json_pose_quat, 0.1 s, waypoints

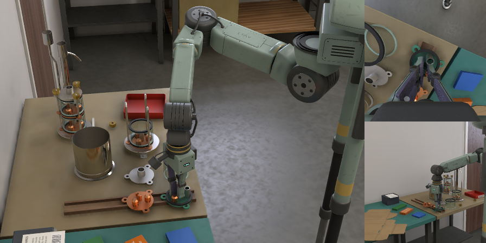R 541 241 41, 0 0 -100, -69 72 1, 7. Base. Camera 267 1300 1026, 20 -80 -57, -97 -24 0
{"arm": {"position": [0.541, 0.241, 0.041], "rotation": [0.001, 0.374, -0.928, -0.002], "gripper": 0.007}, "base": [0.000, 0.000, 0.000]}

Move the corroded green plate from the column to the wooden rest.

{"arm": {"position": [0.541, 0.241, 0.039], "rotation": [0.001, 0.374, -0.928, -0.003], "gripper": 0.017}}
